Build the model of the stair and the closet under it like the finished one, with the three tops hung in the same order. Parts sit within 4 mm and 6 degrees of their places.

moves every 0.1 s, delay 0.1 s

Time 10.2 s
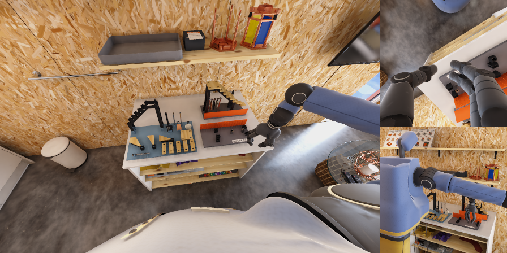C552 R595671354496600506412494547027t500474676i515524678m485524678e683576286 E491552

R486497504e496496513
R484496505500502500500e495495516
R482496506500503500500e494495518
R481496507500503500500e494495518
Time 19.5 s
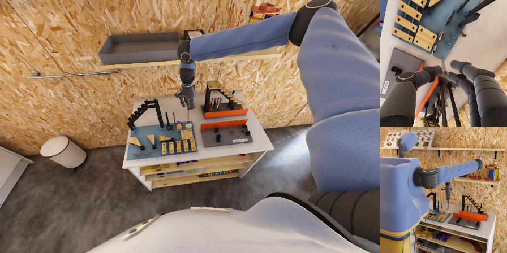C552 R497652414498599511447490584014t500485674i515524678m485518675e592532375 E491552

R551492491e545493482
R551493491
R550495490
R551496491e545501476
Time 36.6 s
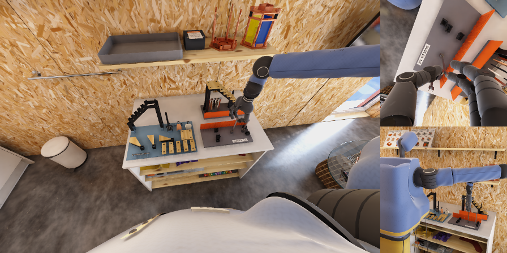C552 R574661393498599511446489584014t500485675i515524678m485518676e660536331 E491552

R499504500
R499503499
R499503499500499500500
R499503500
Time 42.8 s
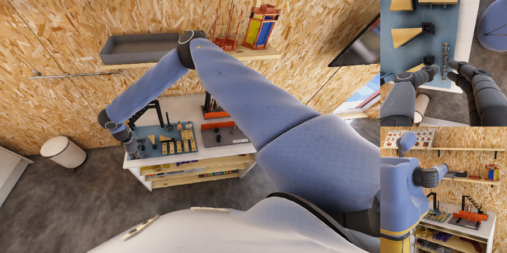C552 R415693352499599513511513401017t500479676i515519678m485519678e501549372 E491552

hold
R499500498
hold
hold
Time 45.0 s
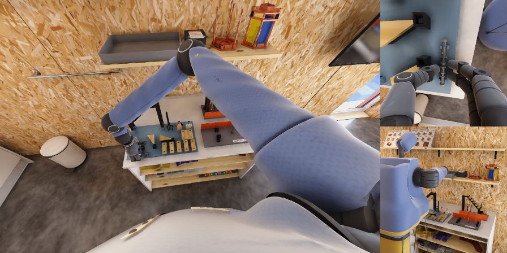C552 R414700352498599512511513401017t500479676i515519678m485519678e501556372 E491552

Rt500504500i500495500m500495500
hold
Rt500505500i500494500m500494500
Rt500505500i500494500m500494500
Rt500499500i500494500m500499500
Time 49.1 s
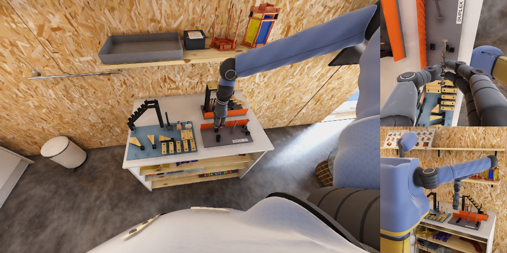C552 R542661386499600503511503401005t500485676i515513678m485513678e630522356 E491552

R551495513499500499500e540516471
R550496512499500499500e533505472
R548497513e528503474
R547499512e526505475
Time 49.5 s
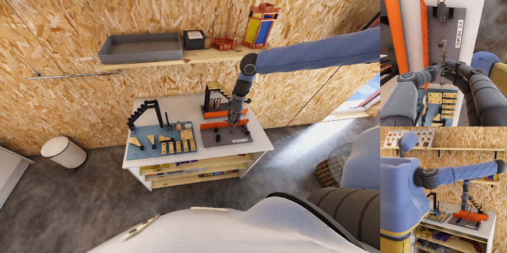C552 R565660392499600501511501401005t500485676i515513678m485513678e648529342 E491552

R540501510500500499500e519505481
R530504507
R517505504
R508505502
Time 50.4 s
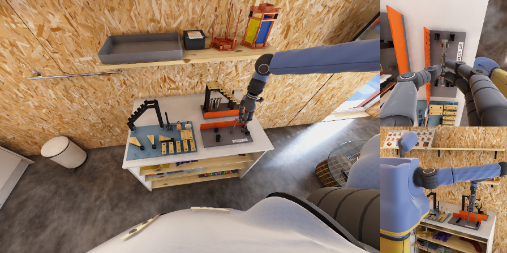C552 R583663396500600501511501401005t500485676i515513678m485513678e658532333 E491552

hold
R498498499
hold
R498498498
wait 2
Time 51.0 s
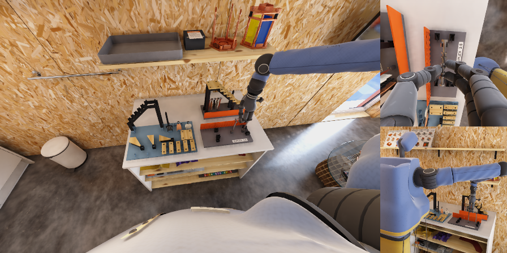C552 R583663396500600501511501401005t500485676i515513678m485513678e658532333 E491552

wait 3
R499499499
R500502499
R500504499e501508500
R500504499e503512499
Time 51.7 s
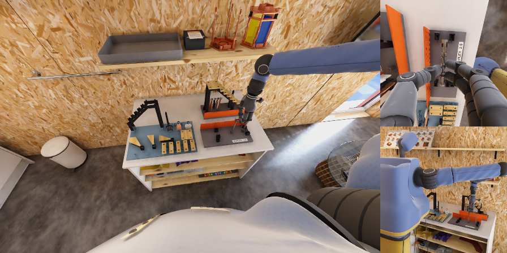C552 R583664396500600501511501401005t500485676i515513678m485513678e658532333 E491552

R499504499e503512499
R499504499e501510500
R499503499
R499502499
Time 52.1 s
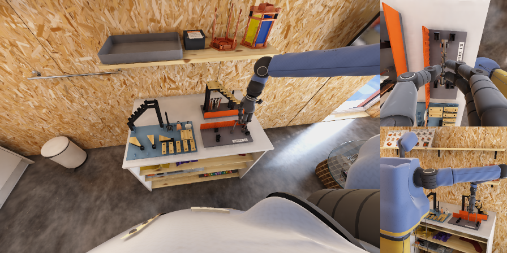C552 R583667396500600501511501401005t500485676i515513678m485513678e658536333 E491552

R499503499
R499503499m500490496
hold
hold
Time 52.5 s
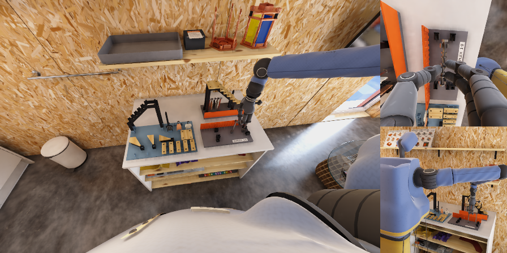C552 R583668396500600501511501401005t500485676i515513678m485513678e658537333 E491552

Rt500494500i500504500m500504500
Rt500496498
Rt500496499i500509503
Rt500495500i500509503m500505500
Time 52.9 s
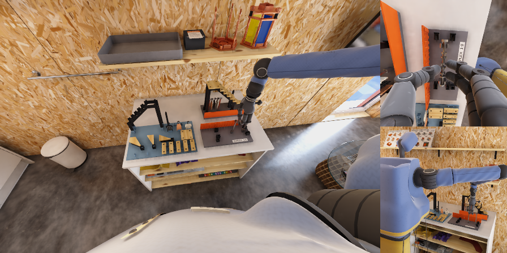C552 R583668396500600501511501401012t500481675i515516678m485516678e658537333 E491552

Rt500497501i500509502
Rt500498501i500509502
Rt500500501i500508501
Rt500500501i500508501m500501500
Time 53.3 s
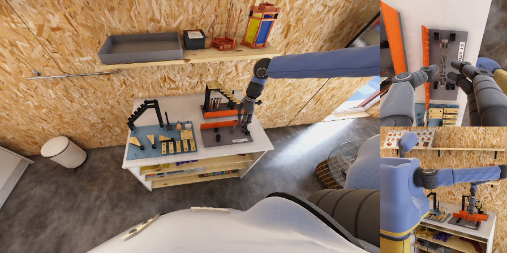C552 R583668396500600501511501401023t500478676i515527681m485520678e658537333 E491552

Ri500507500
Ri500507500
Ri500507500
Ri500507500
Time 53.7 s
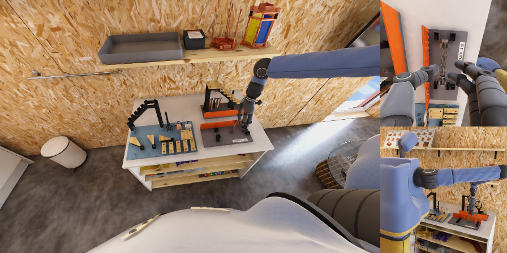C552 R583668396500600501511501401028t500478676i515536682m485520678e658537333 E491552

R499497499i500506500
R499490499i500506500
R497482499i500506500
R489480500500502500500i500505500
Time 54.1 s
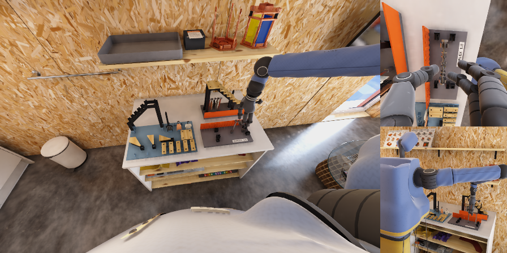C552 R583666396500600501511501401031t500478677i515543682m485520678e658537333 E491552

R480483500500504500500i500505500
R466488502499509500500i500505499
R454493504499514500500i500505499e472497529
R448497504499518500500i500505499e467497532
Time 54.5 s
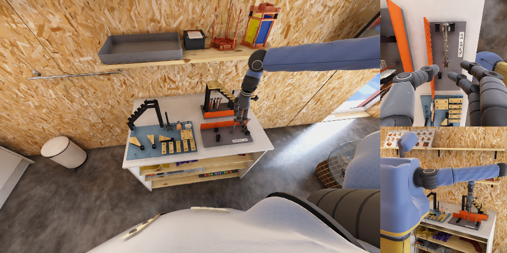C552 R571660398499600501500501400034t500478677i515549681m485520678e654534337 E491552

R447499503500521500500i500505499e465500531
R447501503500522500500i500505499
R448502503500521501500i500506499
R448504503500521501500i500506499
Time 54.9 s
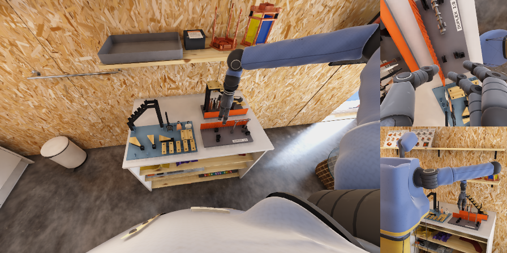C552 R548660400500600500469500405037t500478677i515555680m485520678e638533352 E491552

R449505504500522501500i500506499e464509525
R448506504500522501500i500506499e462509524
R447507503500522501500i500506499e463512522
R448509503500521501500i500505499e461516521
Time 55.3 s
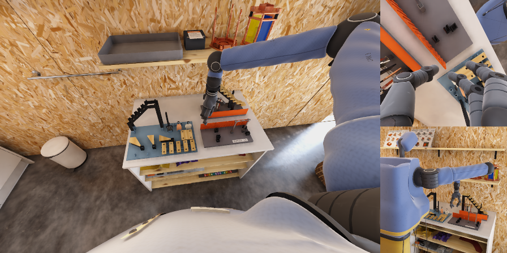C552 R525664402498600499439499421041t500478677i515562679m485520678e621537364 E491552

R450510503500520501500e464516518
R452512503501517501500e463517517
R458515502501513501500e466518513
R468513502501508501500
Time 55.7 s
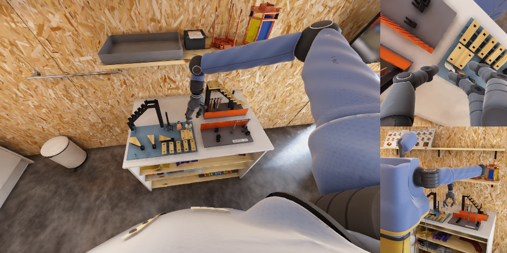C552 R504670404497600500419498441043t500478677i515566678m485520678e603545373 E491552

R481515499
R490507500
R496506498
hold
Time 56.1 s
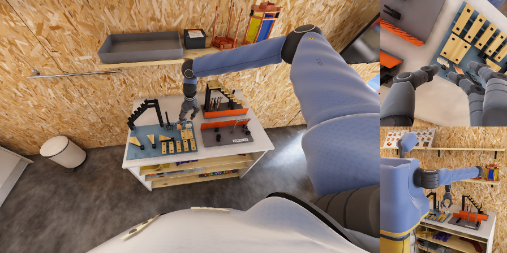C552 R496674405497600500416498445043t500478677i515566678m485520678e595547376 E491552

hold
R499499499500501500500
hold
hold
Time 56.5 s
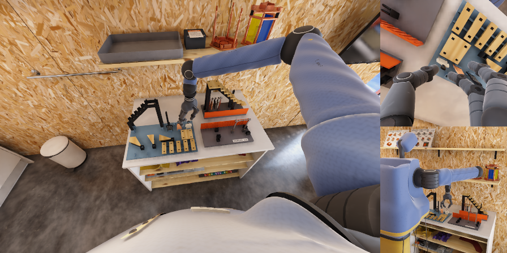C552 R496674405497600500416497446043t500478677i515566678m485520678e594548376 E491552

hold
hold
R500498499
hold
R500499499
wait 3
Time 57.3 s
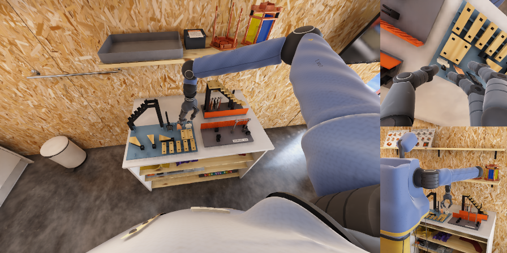C552 R496674405497600500416497446043t500478677i515566678m485520678e595548376 E491552

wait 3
R499505499500499501500
R499511499
R499512498501499501500e500507500
R499508499
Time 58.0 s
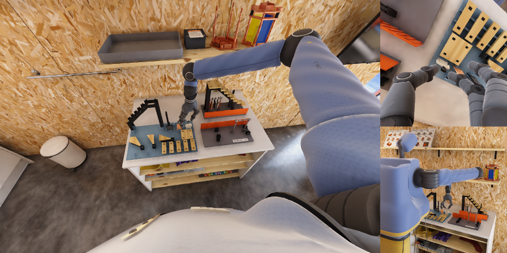C552 R496678405496600500417497445043t500478677i515566678m485520678e595550376 E491552

R499505499
R499505498
hold
hold
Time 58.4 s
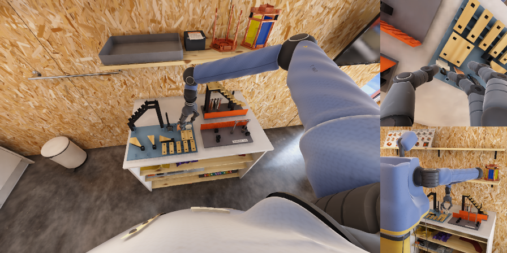C552 R496683405495600501417497444043t500478677i515566678m485520678e595554376 E491552

hold
Rt500508497m500494498
Rt500509497
Rt500508497m500494498
Rt500507498m500494498
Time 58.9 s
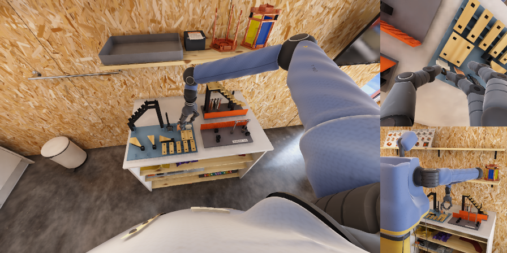C552 R496683405495600501417497444034t500484674i515566678m485516677e595554376 E491552

Rt500507498
Rt500506498
Rm500493497
Rt500504499
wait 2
R500490499
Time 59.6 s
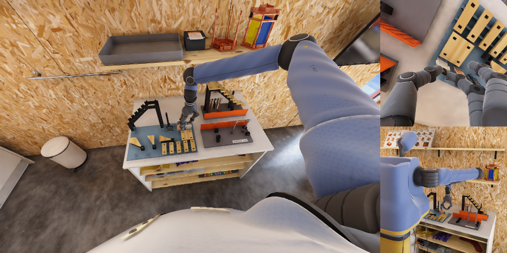C552 R496683405495600501417497444032t500487674i515566678m485516676e595554376 E491552

R501481498
R504478495500499500500
R511480491500497500500
R523481485500491500500
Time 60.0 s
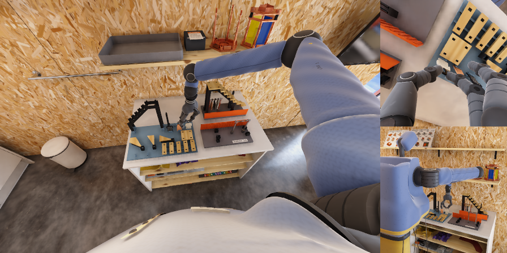C552 R497677404495600501417497444032t500487674i515566678m485516676e597550375 E491552

R533483480499484500500e534486487
R540485478499478500500e538483484
R543487478499473500500
R544489479499471500500
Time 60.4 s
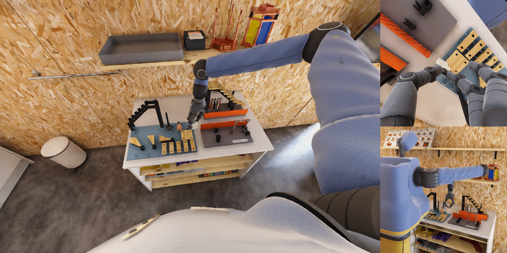C552 R511670396495600500432496427032t500487674i515566678m485516676e611544369 E491552

R545491480499470501500
R546491483499470501500
R547491486499471500500e538490474
R547492488499471499500e533490475
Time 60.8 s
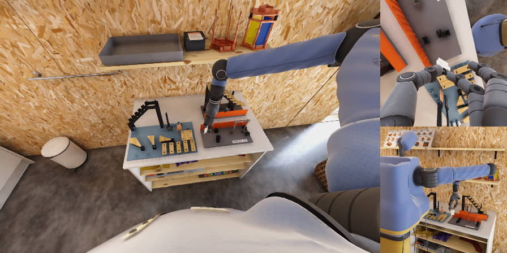C552 R531666388494600497472496404032t500487674i515566678m485516676e630540359 E491552

R547493490498471499500e532493475
R547494492498471500500e531494474
R548495495499471500500e530494473
R549496499499471500500
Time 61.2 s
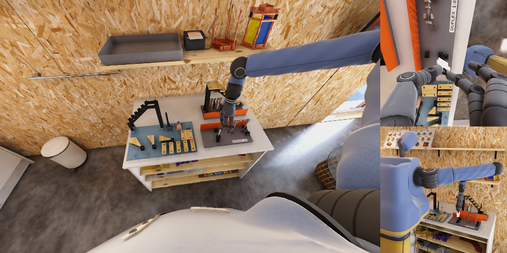C552 R552663383496600493516494402032t500487674i515566678m485516676e645535347 E491552

R548496503499473499500
R543498508499479499500
R536501512499485499500e513500487
R525503512500492499500e504499495
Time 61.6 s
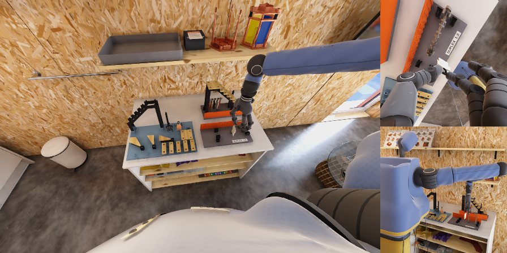C552 R573662385499600491553493415032t500487674i515566678m485516676e655533336 E491552

R514504512501497499500
R506504508500499499500
R502502505
hold
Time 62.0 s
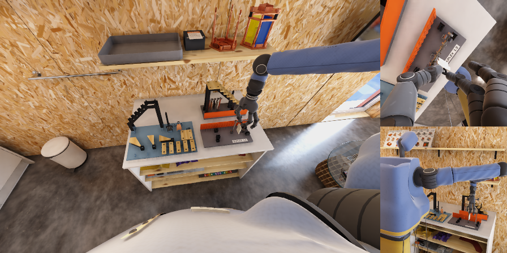C552 R582664390500600491560493420032t500487674i515566678m485516676e656533335 E491552

hold
hold
hold
hold
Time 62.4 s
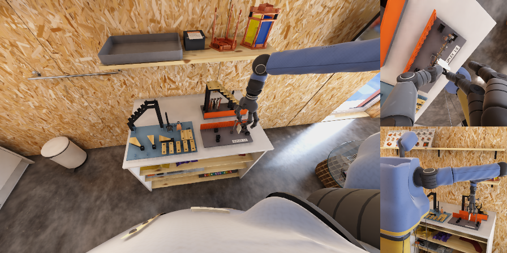C552 R582664390500600491560492420032t500487674i515566678m485516676e656533335 E491552

R498499500
hold
R499498499
hold
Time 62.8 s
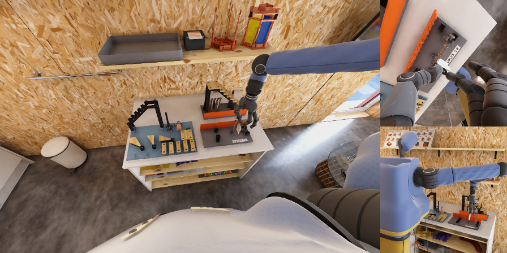C552 R582665391500600491560492420032t500487674i515566678m485516676e656533335 E491552

hold
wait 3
R498498503502500500500
R498497508504500500500
R498498510504500500500
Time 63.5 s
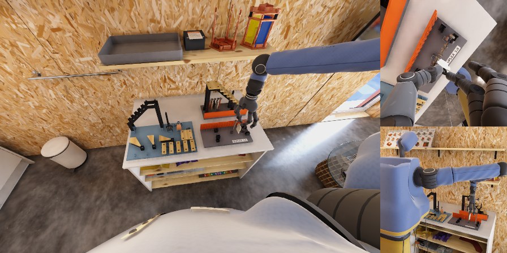C552 R582664391500600492560493420032t500487674i515566678m485516676e656533335 E491552

R497500509503500500500
R498502507
R498502506
R498503504
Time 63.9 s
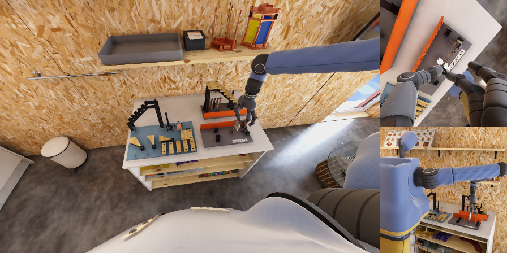C552 R581665396500600496559497420032t500487674i515566678m485516676e655534336 E491552

R499503502
R499503501501502500500
R499502500501503500500
R499502499500504500500
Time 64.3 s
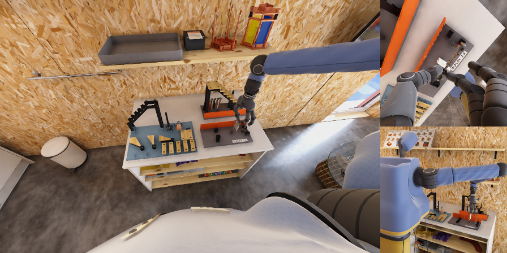C552 R581667398500600496558497419032t500487674i515566678m485516676e654535337 E491552

R499501498500504500500
R499500498500503500500
R499500499500503500500
hold
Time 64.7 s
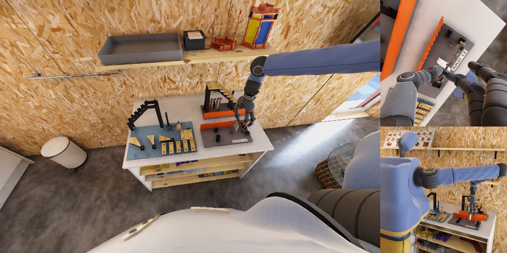C552 R581668398500600496554497416032t500487674i515566678m485516676e654536337 E491552

hold
hold
Rt500497499m500503499
hold
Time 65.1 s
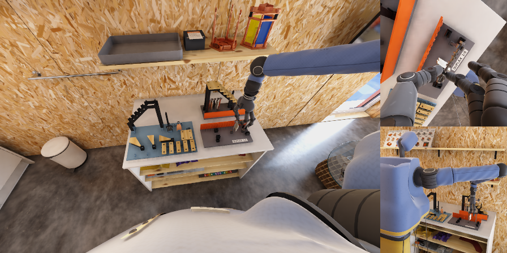C552 R581668398500600496553497415032t500487674i515566678m485516676e654536337 E491552

Rt500497499
Rt500496500m500504500
Rt500495501m500502501
Rt500496502m500500501
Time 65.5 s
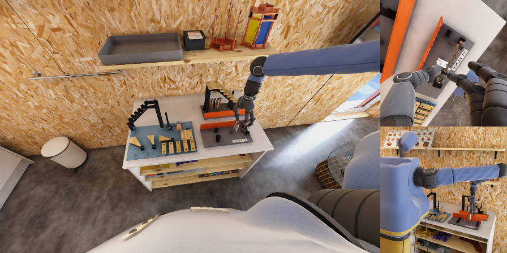C552 R581668398500600496553497415039t500482674i515566678m485520675e654536337 E491552

Rt500498502m500498501
Rt500499502
Rt500499501m500500501
Rm500501501
Rm500501501
hold
R499497499
R499489499
